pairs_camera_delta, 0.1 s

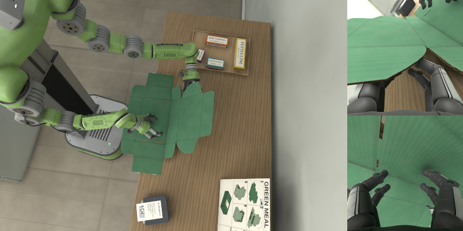R -95 64 1305, 55 20 81, -35 -82 45, 73, tips 19 -44 147, 18 45 147, -18 44 147, -18 -44 147. L 101 -97 1338, 3 100 2, -67 1 74, 12, tips 18 14 146, 18 -15 147, -18 -14 146, -18 14 146. Base. Camera 2089, 1 -34 -94

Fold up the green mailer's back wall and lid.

R: position x=-3 y=+47 z=-16 rotation rx=-6.0 ry=-12.0 rz=-11.6 grip=-1 thumb thumb_x=+0 thumb_y=-1 thumb_z=+0 index index_x=+0 index_y=-1 index_z=+0 middle middle_x=+0 middle_y=+0 middle_z=+0 ring ring_x=+0 ring_y=+0 ring_z=+0 | L: position x=+0 y=+0 z=+1 rotation rx=+0.0 ry=-0.1 rz=+0.0 grip=-1 thumb thumb_x=+0 thumb_y=+0 thumb_z=+0 index index_x=+0 index_y=+1 index_z=-1 middle middle_x=+0 middle_y=+0 middle_z=+0 ring ring_x=+0 ring_y=+0 ring_z=+0 | base forward=+0 left=+0 turn_left=+0.0
